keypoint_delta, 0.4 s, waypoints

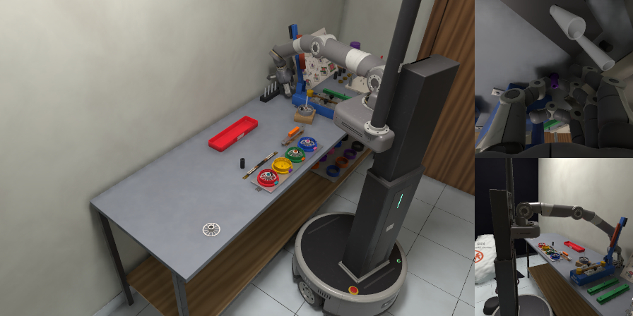R 315 1118 2040, 32 94 13, 7 -16 99, 11, tips 0 -17 177, 30 37 179, 0 18 176, -30 -25 126. Base. Camera 1949, 0 62 78, 100 0 0

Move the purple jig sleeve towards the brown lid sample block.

R499485499500498509499502488t500508497i500500500m500495499r500500500 B500500500
